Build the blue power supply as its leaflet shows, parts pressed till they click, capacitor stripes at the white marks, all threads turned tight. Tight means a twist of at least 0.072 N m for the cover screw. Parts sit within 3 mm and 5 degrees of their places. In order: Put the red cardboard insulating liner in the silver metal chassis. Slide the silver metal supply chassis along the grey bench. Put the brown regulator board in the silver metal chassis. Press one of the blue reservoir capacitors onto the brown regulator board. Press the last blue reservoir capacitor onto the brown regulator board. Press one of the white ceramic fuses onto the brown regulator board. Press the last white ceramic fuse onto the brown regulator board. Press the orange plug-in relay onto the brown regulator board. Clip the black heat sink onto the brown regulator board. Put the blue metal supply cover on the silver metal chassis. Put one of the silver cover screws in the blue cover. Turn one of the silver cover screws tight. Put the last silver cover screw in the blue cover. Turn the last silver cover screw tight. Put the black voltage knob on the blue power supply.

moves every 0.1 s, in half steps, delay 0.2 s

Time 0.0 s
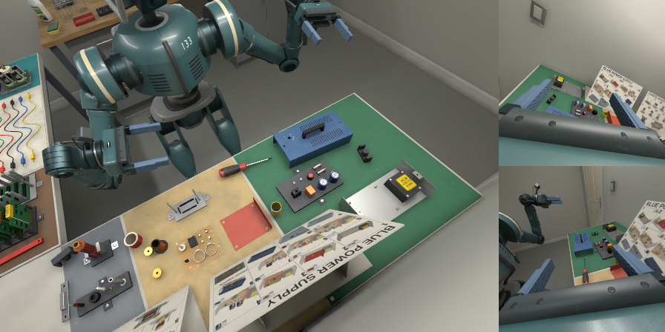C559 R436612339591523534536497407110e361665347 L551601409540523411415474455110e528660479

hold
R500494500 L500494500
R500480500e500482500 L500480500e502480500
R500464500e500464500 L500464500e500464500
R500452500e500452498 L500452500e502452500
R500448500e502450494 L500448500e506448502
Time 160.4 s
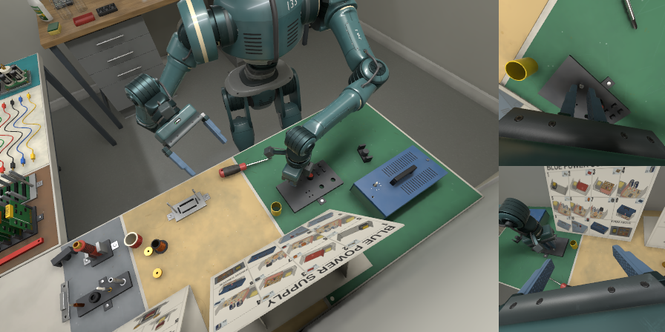C559 R464623332561564453439500421110e401647394 L521677341502600500552499585019e575620391

L500520500
L500520500
L500516500
L500506500
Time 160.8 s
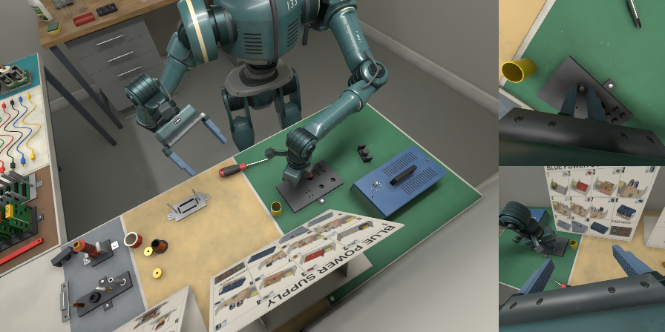C559 R464623332561564453439500421110e401647394 L521680341500600500552500585019e576622392

hold
hold
L500500500500500500480
hold
hold
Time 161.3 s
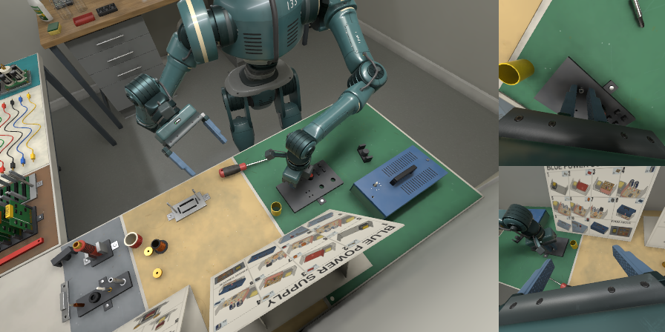C559 R464623332561564453439500421110e401647394 L521682341500600500552500585019e575623393

hold
L500494500
L502470500500496500500
L506448498500486500500
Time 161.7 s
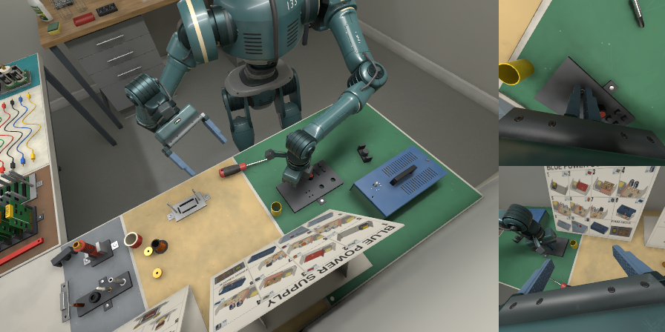C559 R464623332561564453439500421110e401647394 L521682341500600500552500585008e575623393

L518454494500456502500
L532476488500426502500
L538490486500410500500
L540492486500406500500
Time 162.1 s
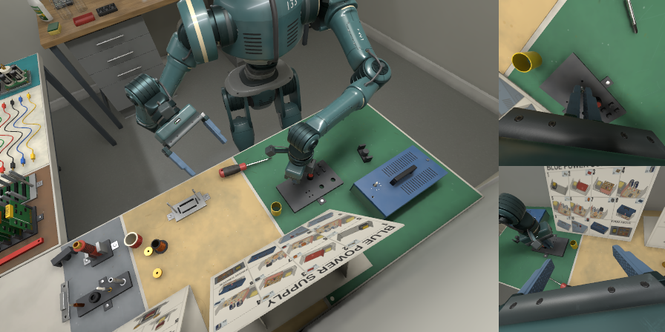C559 R463623332561564453439500421110e401647394 L522674340500600499539501592007e578619392

L538492486500406500500e512512508
L540492486500404502500
L540492486500404502500
L540490486500404500500
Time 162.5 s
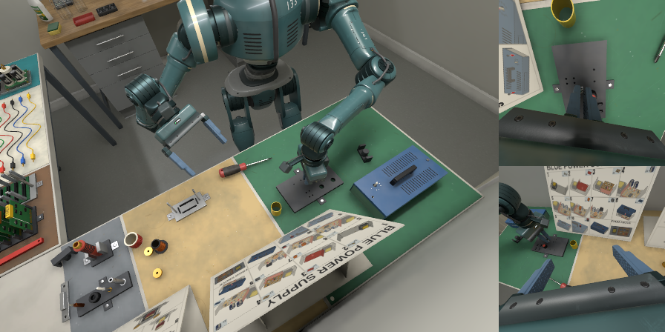C559 R464623332561564453439500421110e401647394 L530672337500600499474501597007e581621393

L538490486502406500500
L538492486502404500500
L540492486500404500500
L540492486500404500500
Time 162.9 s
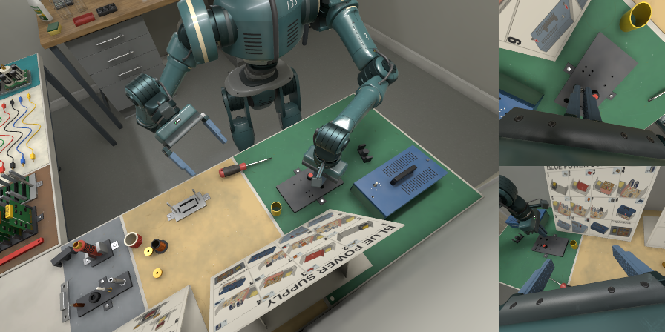C559 R464623332561564453439500421110e401647394 L538670335500600499424501565007e583621395

L538490486500406502500
L538490486500406502500e504508504
L538492486500406500500
L538492486500404500500
